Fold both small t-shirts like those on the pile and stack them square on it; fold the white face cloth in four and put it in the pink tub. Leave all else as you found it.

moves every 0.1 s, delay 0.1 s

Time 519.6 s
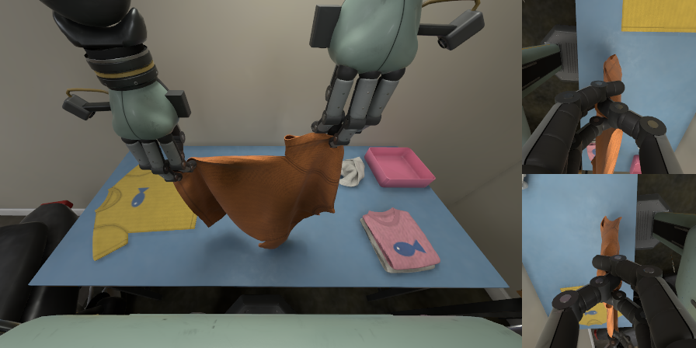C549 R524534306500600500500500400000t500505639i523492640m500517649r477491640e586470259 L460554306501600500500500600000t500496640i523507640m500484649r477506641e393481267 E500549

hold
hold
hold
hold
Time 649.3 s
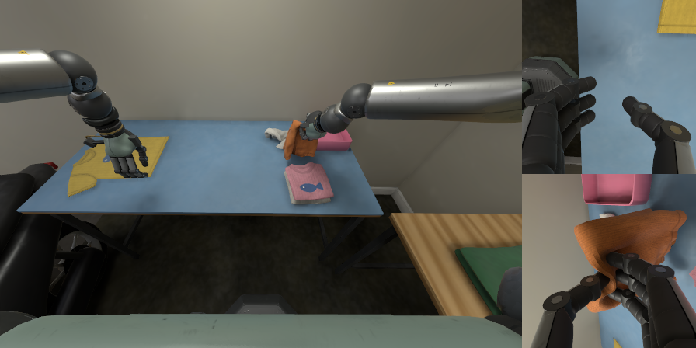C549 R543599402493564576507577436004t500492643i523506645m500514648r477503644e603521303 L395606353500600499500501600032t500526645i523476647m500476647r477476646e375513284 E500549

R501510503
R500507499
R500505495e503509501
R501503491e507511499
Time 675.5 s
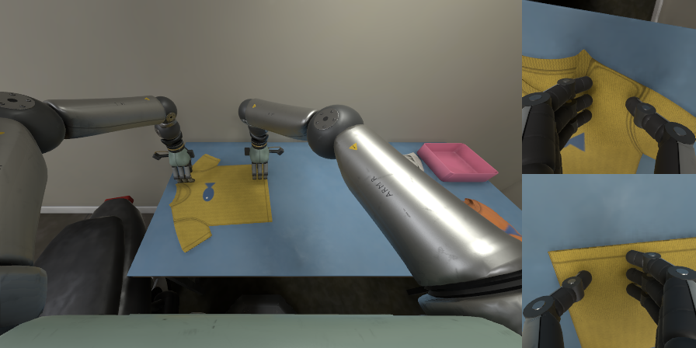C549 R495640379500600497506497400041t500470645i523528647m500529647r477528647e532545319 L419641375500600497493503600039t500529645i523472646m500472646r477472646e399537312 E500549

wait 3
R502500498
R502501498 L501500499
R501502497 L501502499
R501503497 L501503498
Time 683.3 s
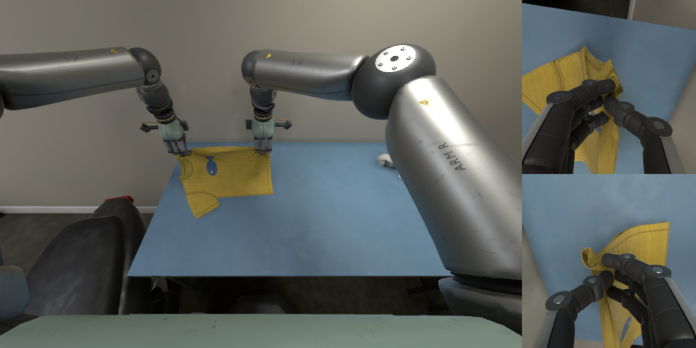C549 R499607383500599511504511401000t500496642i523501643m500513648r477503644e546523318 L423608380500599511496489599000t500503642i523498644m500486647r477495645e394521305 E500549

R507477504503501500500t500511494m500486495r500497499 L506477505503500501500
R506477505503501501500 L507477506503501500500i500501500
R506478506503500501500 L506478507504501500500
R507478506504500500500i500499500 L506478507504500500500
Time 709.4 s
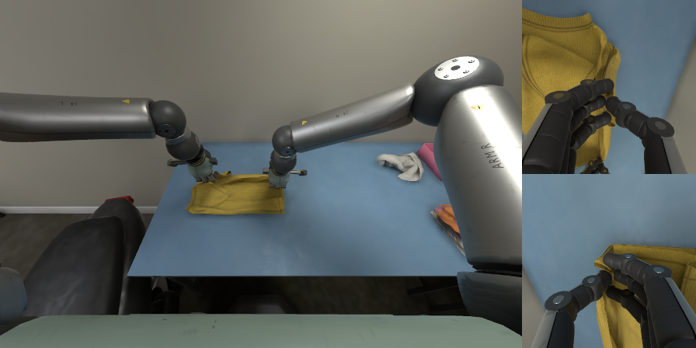C549 R513636365500590544501544410000t500494643i523503644m500512647r477502644e571527319 L450620358500590543500457590000t500505642i523496644m500489647r477497644e386528302 E500549

R501502492506500500500 L500515478505500500500
R501502492506500500500 L500516479505500500500
R501503492506500500500e494500501 L500516479505500500500
R500503492506500500500e491503502 L501515480505500500500
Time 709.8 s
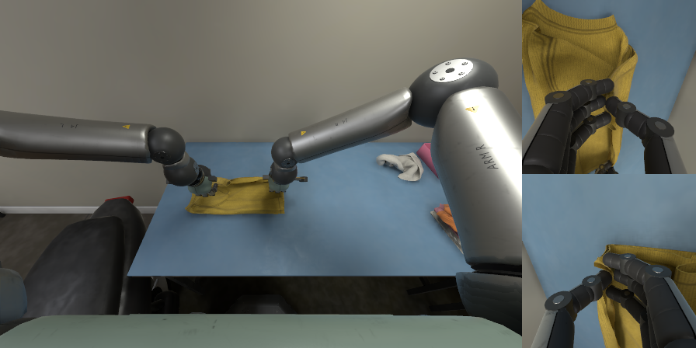C549 R513637362500585553501553415000t500494643i523502644m500512647r477502644e570528319 L450627349500587550499450587000t500505642i523496644m500489647r477497644e384533302 E500549

R500501493507500500500 L501515481505500500500
R501502494507500500500 L501514483505501500500
R501502494506500500500e498512503 L501512486505501501500
R501501495506500500500e500514503 L501509488505500501500
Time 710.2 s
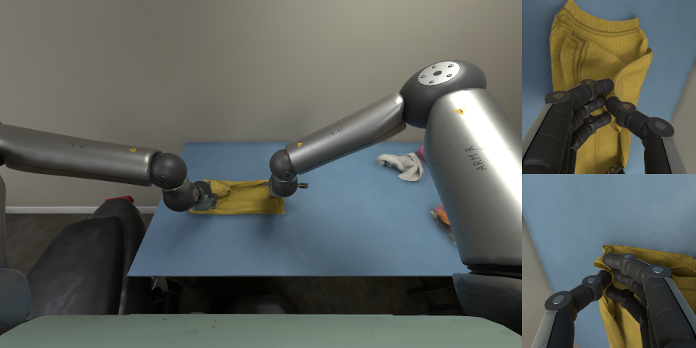C549 R513638360500579561501561421000t500494643i523502644m500512647r477502644e567529320 L450633342500583556500444583000t500505642i523496644m500489647r477497644e384538303 E500549

R501501496506500500500e499514503 L501506491505500500500
L501503494
L500501497501500500500
hold
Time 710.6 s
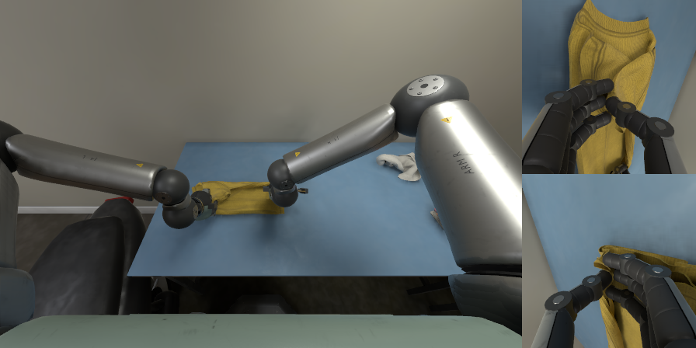C549 R513639359500575567501567425000t500494643i523502644m500512647r477502644e567534321 L450636338500579561500439579000t500505642i523496644m500489647r477497644e385542304 E500549

L501499499
hold
hold
hold
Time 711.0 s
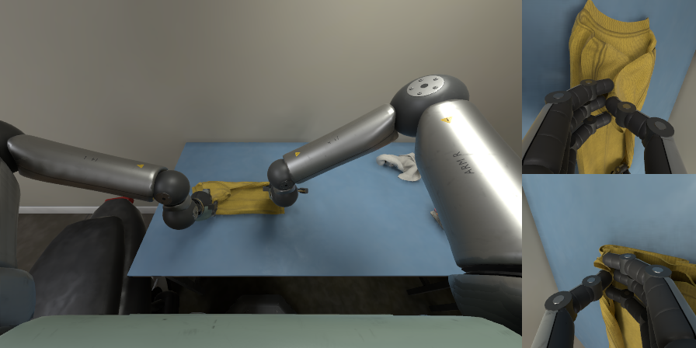C549 R513639359500575567501567425000t500494643i523502644m500512647r477502644e567533321 L450637338500579561500439579000t500505642i523496644m500489647r477497644e385542305 E500549

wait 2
R501499497502500500500
R501499495 L501499498499500500500
R501499493502501501500 L501499497
R500499492503501501500 L501499497499499500500
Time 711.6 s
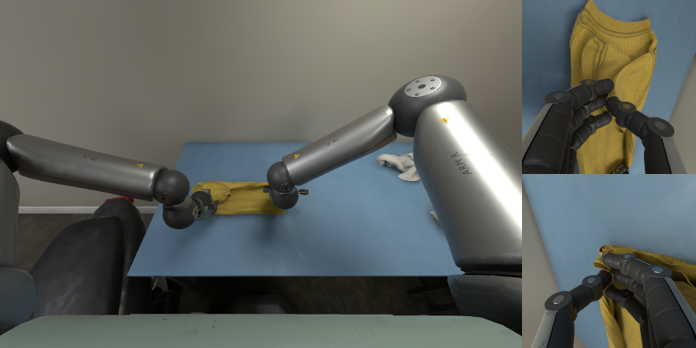C549 R513638358500573568500568427000t500494643i523502644m500512647r477502644e567534321 L450637338500580561500439580000t500505642i523496644m500489647r477497644e385542305 E500549

R500500492503500500500 L501499497498499501500
R501500494503500500500
L501499498
R501499498
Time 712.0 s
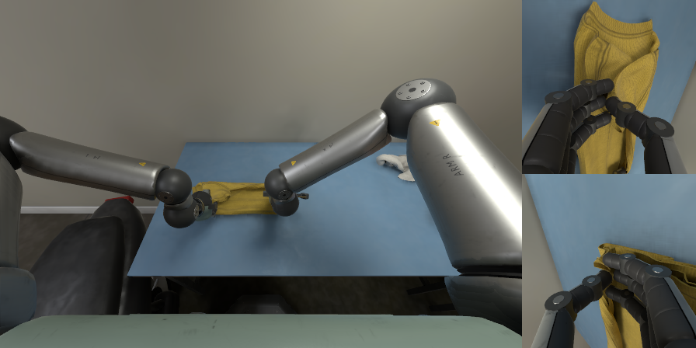C549 R513639355500570571500571430000t500494643i523502644m500512647r477502644e564535321 L450637337499581559500441581000t500505642i523496644m500489647r477497644e387541306 E500549

hold
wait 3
L501499500
L502499501
hold
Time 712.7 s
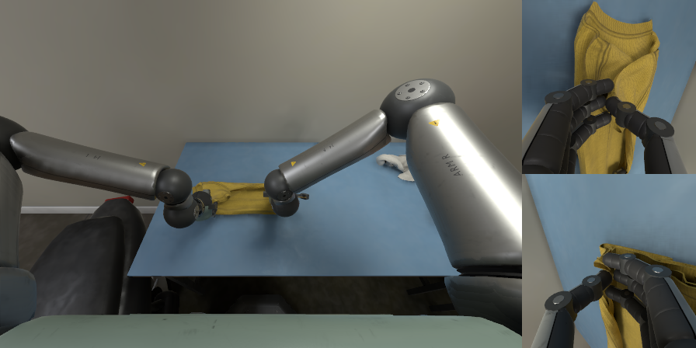C549 R513638355500570571500571430000t500494643i523502644m500512647r477502644e564535321 L450637337499581559500441581000t500505642i523496644m500489647r477497644e387541306 E500549

hold
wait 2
R500499499499500500500t500507497 L501498499499500500500t500495498m500508497r500499500
R500498499498500500500t500503499i500503501m500493498r500503501 Lt500499500i500497501m500505498r500497501
R501497499497500500500t500494501i500509502m500499499r500510502 L500498498499501499500t500507502i500492502m500499499r500491502
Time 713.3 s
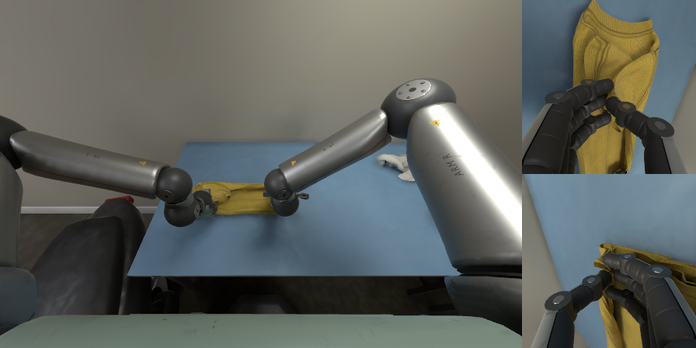C549 R513638355500571570500570429000t500494643i523502644m500512647r477502644e564535321 L450636337499581558500442581000t500505642i523496644m500489647r477497644e387541306 E500549

R501497498497500500500t500495501i500507502m500498499r500508502 L500498498498501499500t500508503i500493503m500500499r500492503
R500497498497500500500t500491502i500508502m500501499r500509502 L500497498498500500500t500512503i500492502m500496500r500491502
R500497498497500500500t500495501i500503501m500500499r500503501 Lt500506502i500497501m500498501r500496501
R501497498497500500500t500494501i500505501m500504500r500505501 L501497498499500500500t500506501i500495500m500496501r500495500
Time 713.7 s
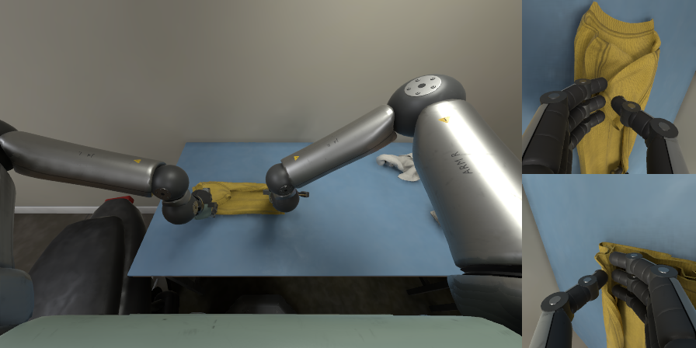C549 R513638355500574567500567426005t500488645i523511646m500511647r477511646e566534321 L450636337500583556500444583008t500513645i523488647m500487646r477488646e385540304 E500549

R501497498497500500500t500498500i500502500m500501500r500502500 L501497498498500500500t500502500i500498500m500499500r500498500
R500497498498500500500t500496500i500505500m500505500r500505500 L500497498498500500500t500504500i500495500m500496500r500496500
R500497498498500500500t500499500i500501500m500501500r500501500 L500497497t500501500i500499500m500499500r500499500
R501497498497499500500t500496500i500504500m500504500r500504500 L500496497499500500500t500504500i500496500m500496500r500496500
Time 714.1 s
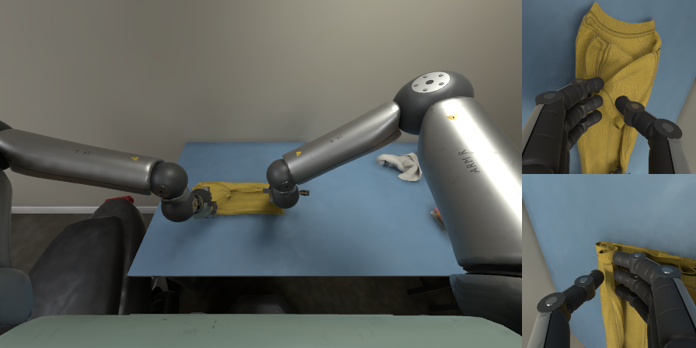C549 R513637354500577564500564423012t500484645i523514646m500514646r477514647e568532321 L450635337500584554500446584015t500517645i523484647m500484647r477484647e384539304 E500549

R501497497496499500500t500493500i500506500m500506500r500506500 L501496497498500500500t500507500i500494500m500494500r500494500
R501497496494500500500t500490500i500510500m500510500r500510500 L501496496496500500500t500509500i500491500m500491500r500491500e499493498
R501497495490500500500 L501495495494500500500i500493500
R500497494488500500500 L501494493493500500500
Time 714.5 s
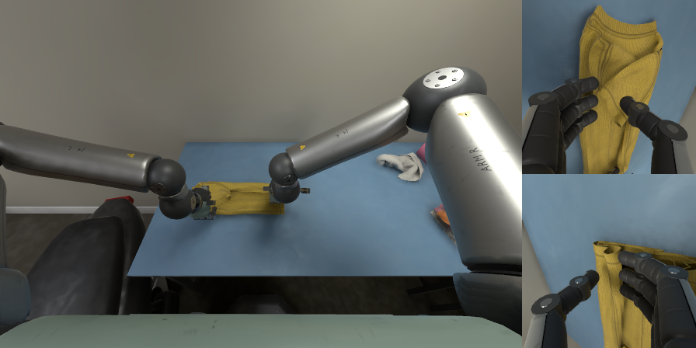C549 R513636353500582557501557418026t500477645i523521647m500521646r477521647e570530320 L450634335500586550500450586028t500524645i523478647m500478647r477478647e384537303 E500549

R500498492488500500500 L501494491493500500500
R500498490488500500500 L501493490493500500500
R501498489488500501500t500499500 L500493489493500500500
R501498489488500501500 L501493490493500500500
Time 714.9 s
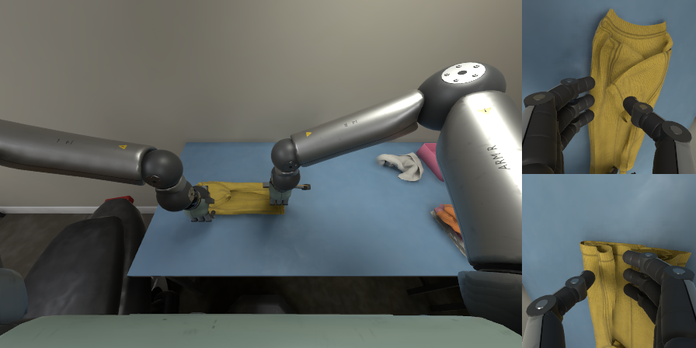C549 R513635349500591541501541409033t500474645i523525647m500525646r477525647e574529319 L450631331501591541500459591034t500526645i523475647m500475647r477475647e384534302 E500549

R500497489488500500500e501497499 L501492491493500500500
R500497489488500500500e500496499 L500491493493500500500
R500497490489501500500 L500490496493501500500
R502493490491502500500 L501488498493503501500
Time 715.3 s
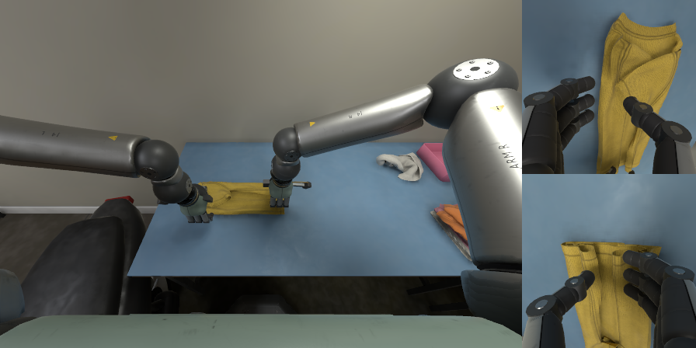C549 R513635344500597524500524403034t500473645i523525647m500525646r477525647e576527318 L450628328501595531500469595034t500527645i523475647m500475647r477475647e383531300 E500549

R503488490492503501500 L502485500492506502500
R505482490493503501500 L504483501491507502500
R506478490493504500500 L504482502491507501500e508481499
R508478491493504500500 L504483503491507501500e511477500
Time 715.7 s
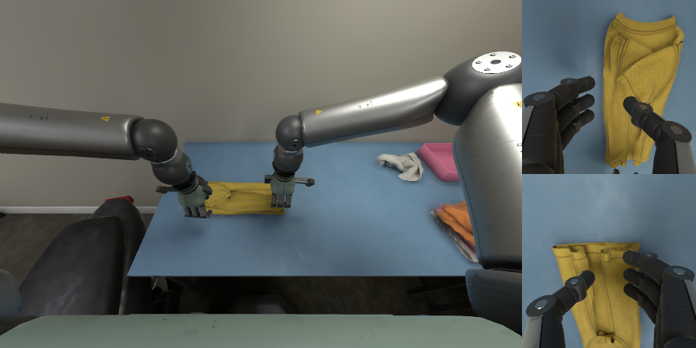C549 R514629340500599512496512401034t500473645i523525647m500525646r477525647e578525317 L451622328501598518509482598034t500527645i523475647m500475647r477475647e383527299 E500549

R509480493494504501500 L505486503491508501500e512484503
R512484496496507501500 L506490503494510501500
R516487498498511500500 L506492503497512501500t500501500i500499500r500499500
R522488498499513500500 L507493503499513501500
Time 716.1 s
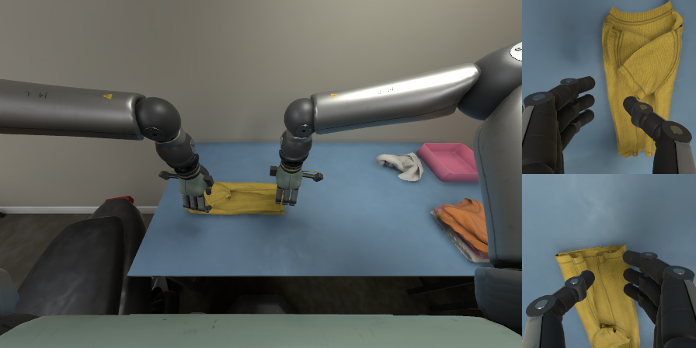C549 R519621338500600505486505401034t500473645i523525647m500525646r477525647e583521314 L453617330501600508523492597034t500527645i523475647m500475647r477475647e387519300 E500549

R527489497499513500500 L508494504499513501500m500499500
R532489498499513501500 L509495505499512501500
R536489498499513501500e528495483 L510495506499512501500t500501500
R539491498499512500500e525488480 L510495507499513501500m500499500
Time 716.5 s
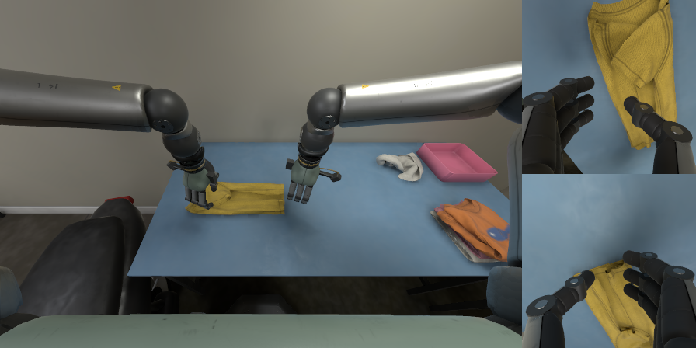C549 R531616337500600503466503406034t500473645i523525647m500525646r477525647e594520309 L456614332501600506542494591036t500527645i523474647m500474647r477474647e390518302 E500549

R539491498499512500500e524489479 L510495506499513500500i500499500r500499500
R540491499499513500500e527496479 L510495506499512500500
R540492498499513500500e527501480 L510496506498513501500t500501500m500499500
R539493499499512500500e524503481 L509496507499513501500
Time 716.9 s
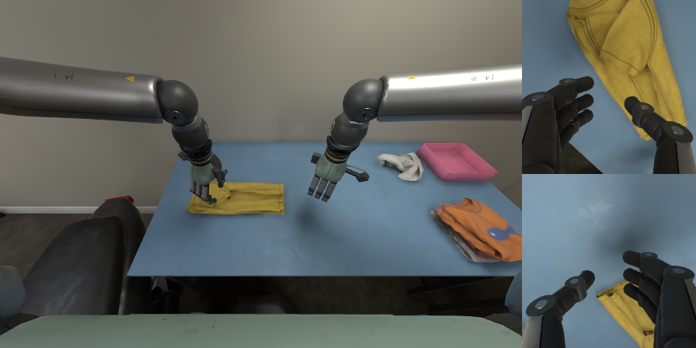C549 R549612337500600502449502414034t500473645i523525647m500525646r477525647e606516299 L460612335501600503559497581037t500528645i523473647m500474647r477473647e395516304 E500549

R537493499499512500500e521504482 L508497506499512500500i500499500r500499500
R533493499499513500500e518504483 L507497505499512500500
R528494498499513500500 L506497504499513501500t500501500m500499500
R522495498499513499500 L505498503499513501500
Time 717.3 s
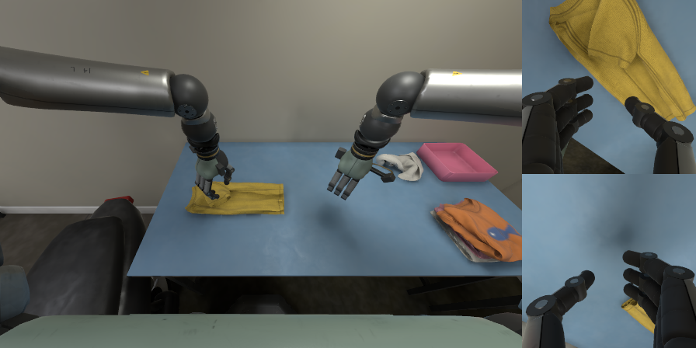C549 R564610337500600500433500425034t500473645i523525647m500525646r477525647e617517290 L464611338501600501573499568038t500529645i523473647m500473647r477473647e399514306 E500549

R517496499500512499500 L504498502499512500500
R509498499500507500500 L501499501499506500500
hold
L499499499500500500500
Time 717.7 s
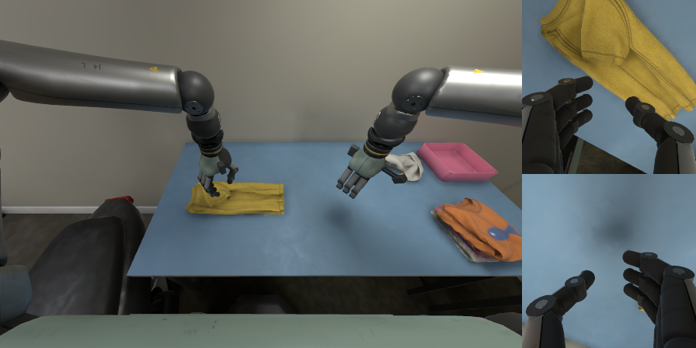C549 R570608337500600500424500436034t500473645i523525647m500525646r477525647e621519286 L465611339500600499582500558039t500529645i523473647m500472647r477473647e402513307 E500549

hold
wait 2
R499499499 L499500499
R498499499 L498500499
hold
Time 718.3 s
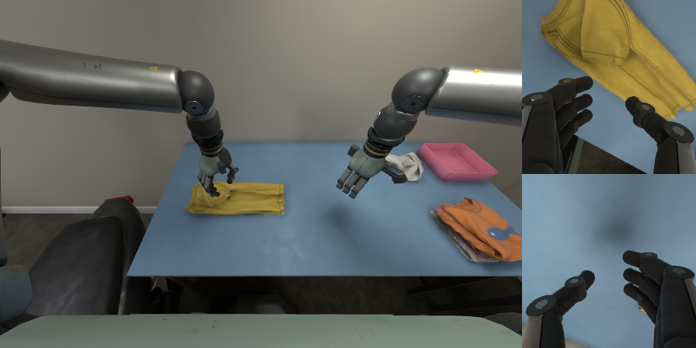C549 R570608337500600500424500435034t500473645i523525647m500525646r477525647e621519286 L465611339500600499582500558040t500529645i523473647m500472647r477473647e403513307 E500549

hold
hold
L506501500500505500500
L512502501500509501500
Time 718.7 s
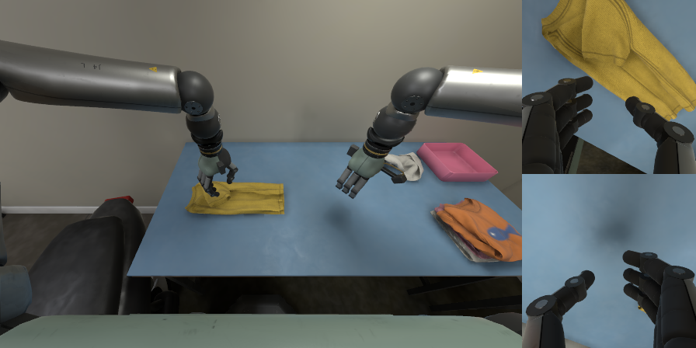C549 R570608337500600500424500435034t500473645i523525647m500525646r477525647e621519286 L465611339500600499582500558040t500529645i523473647m500472647r477473647e402514307 E500549

L519503503500510501500e523497509
L523504504500510501500
L527505504500510501500
L530506505500510500500
